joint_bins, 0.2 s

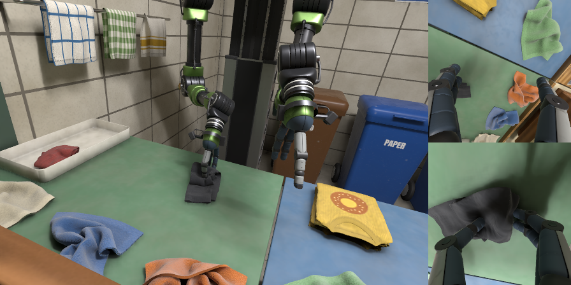R joints -42 -6 105 -32 -60 -137, 436 18 824, 15 1 -99, -98 -9 -15, 48, tips 0 -34 145, 12 31 147, -12 31 147. L joints 2 16 111 -14 -81 -165, 614 270 1012, 13 5 -99, 93 34 14, 126, tips 0 75 145, 12 -74 147, -12 -74 147. Torso joints 656. Base. Camera 1111 264 1273, -86 -29 -43, -36 93 8

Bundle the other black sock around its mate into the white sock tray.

129 129 127 128 128 127 79 128 129 128 128 126 128 128 126 128 128 128 128 128 128 128 255 128 128 128 128 128 128 128 128 128 128 128 128 128
